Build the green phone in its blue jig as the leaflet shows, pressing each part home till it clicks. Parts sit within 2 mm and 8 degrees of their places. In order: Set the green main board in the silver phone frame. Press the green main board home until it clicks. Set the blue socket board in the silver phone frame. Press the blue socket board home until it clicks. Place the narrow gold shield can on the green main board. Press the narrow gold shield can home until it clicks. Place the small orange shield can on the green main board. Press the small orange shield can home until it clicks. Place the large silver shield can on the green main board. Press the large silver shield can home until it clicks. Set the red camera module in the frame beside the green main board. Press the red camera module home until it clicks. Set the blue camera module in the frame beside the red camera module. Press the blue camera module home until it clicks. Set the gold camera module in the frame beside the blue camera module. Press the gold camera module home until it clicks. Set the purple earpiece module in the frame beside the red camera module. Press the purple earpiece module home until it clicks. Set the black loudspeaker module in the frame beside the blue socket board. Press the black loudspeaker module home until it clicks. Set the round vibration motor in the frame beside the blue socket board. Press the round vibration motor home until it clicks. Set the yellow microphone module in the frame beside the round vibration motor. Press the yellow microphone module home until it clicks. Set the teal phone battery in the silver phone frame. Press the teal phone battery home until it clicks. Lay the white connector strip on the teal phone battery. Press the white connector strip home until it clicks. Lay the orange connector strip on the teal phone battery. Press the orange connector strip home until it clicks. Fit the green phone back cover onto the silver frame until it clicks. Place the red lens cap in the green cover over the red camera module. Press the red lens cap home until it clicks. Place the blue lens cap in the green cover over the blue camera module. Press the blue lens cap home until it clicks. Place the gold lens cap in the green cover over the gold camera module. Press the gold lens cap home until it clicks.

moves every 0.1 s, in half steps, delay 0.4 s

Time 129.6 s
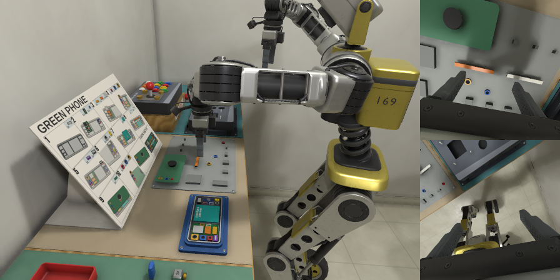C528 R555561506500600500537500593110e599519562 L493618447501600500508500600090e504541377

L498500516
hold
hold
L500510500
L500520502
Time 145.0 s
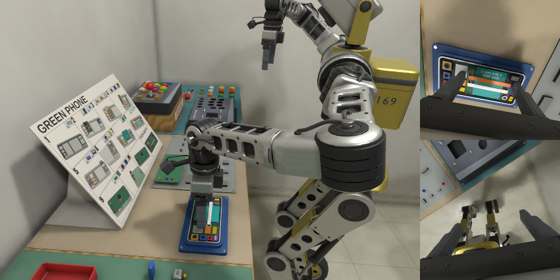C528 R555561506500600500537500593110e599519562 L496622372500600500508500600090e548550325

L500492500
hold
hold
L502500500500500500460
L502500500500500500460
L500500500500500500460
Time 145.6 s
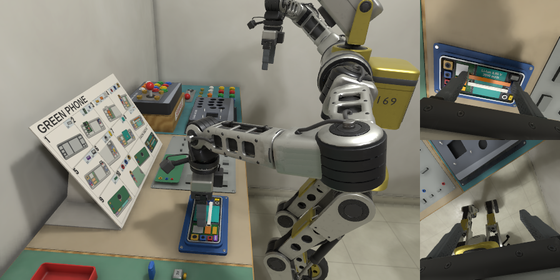C528 R555561506500600500537500593110e599519562 L496621372500600500508500600085e548550324

L500500500500502500460
L500500500500502500472
L500500500500500500500
L500502500
L500506500
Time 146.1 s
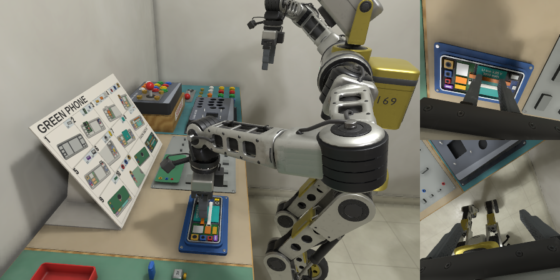C528 R555561506500600500537500593110e599519562 L497621372500600500508500600028e548550324

L500510500
L500512500
L500516500
L500520500
L500522500
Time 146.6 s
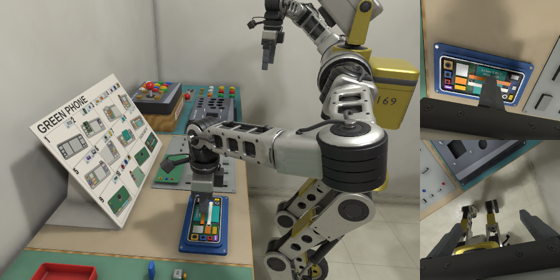C528 R555561506500600500537500593110e599519562 L497621372500600500508500600000e548550324

hold
hold
L500502500
L500484502500500500539
L494474513500500500500
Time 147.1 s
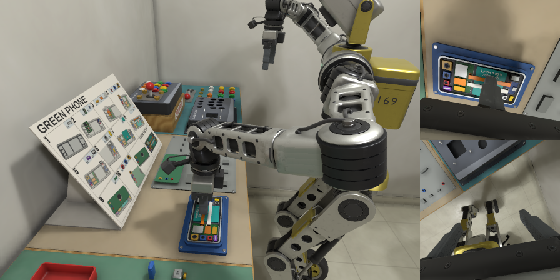C528 R555561506500600500537500593110e599519562 L497622372499600500508500600000e548550325

L488474528
L475484550
L464490570
Re500502500 L457496587e413470556
L452498596
L448498599
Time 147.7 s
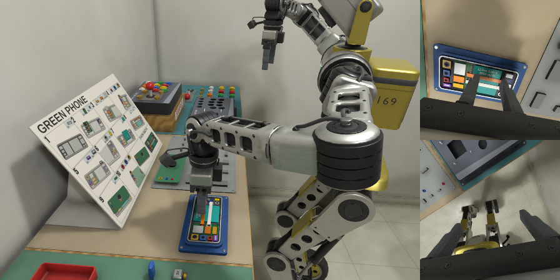C528 R555561506500600500537500593110e599519562 L495618375500600500508500600039e546549325

L450500601
L450500601
L452500598
L459500589e452496582
L465500574e464494572
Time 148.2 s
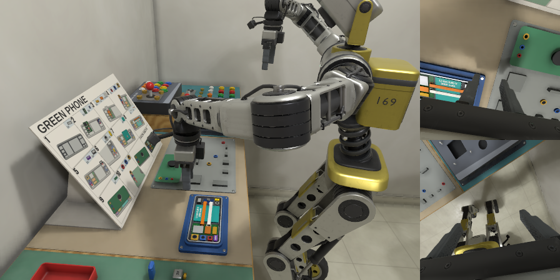C528 R555561506500600500537500593110e599519562 L484617398500600499508501600039e524543341

L474500553
L483500533
L492500515
hold
hold
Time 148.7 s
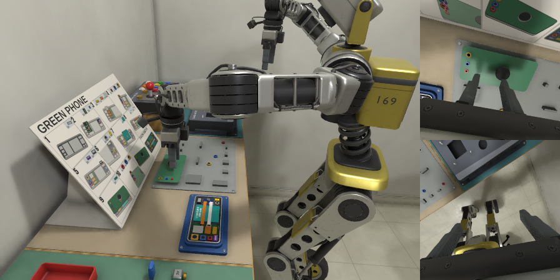C528 R555561506500600500537500593110e599519562 L472617422500600499508501600039e509541363

L500510500
L500522500
L500526500
L500522500
L500516500
